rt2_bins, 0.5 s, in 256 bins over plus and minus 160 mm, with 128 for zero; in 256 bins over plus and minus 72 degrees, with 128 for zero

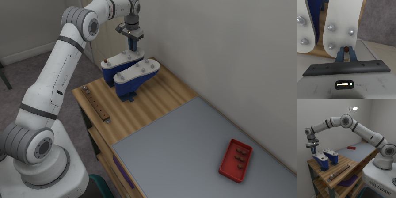R 658 372 154, 0 0 -100, -30 95 0, 16. Base. Camera 148 -484 810, 40 55 -73, 82 -57 2

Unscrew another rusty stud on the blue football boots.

0 128 128 128 128 128 228 254 128 128 128
